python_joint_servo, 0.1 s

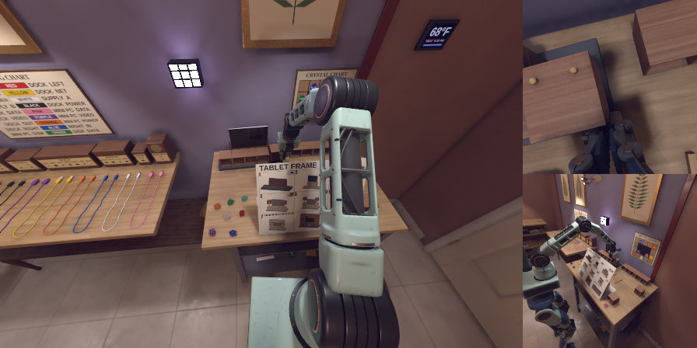R joints 3 52 9 81 -9 30 -1, 699 40 69, 31 5 -95, 17 -99 0, 2. Torso joints 422. Base. Camera -1 137 706, 67 2 -74, 3 -100 0
arm.servo_j([0.059, 0.902, 0.162, 1.412, -0.165, 0.526, -0.018])
arm.gripper.move(0.002)
torso.move(0.422)
base.move(0.000, 0.000, 0.000)

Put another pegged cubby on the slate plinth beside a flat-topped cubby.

arm.servo_j([0.045, 0.914, 0.155, 1.409, -0.167, 0.516, -0.007])
arm.gripper.move(0.000)
